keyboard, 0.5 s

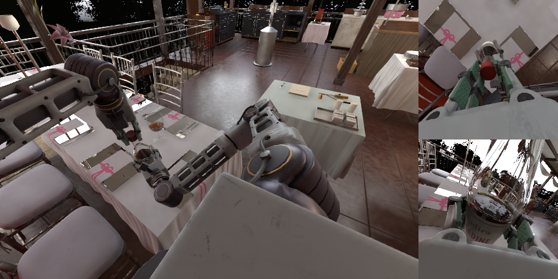R -269 525 499, -59 5 81, 79 -16 59, 68. L -255 357 436, -4 95 31, 89 -10 44, 29. Camera 681, 0 66 76, 100 0 0

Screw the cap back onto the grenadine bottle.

R> d2 f2 w2 e1 x10 L> r2 s1 q4 l1 x29
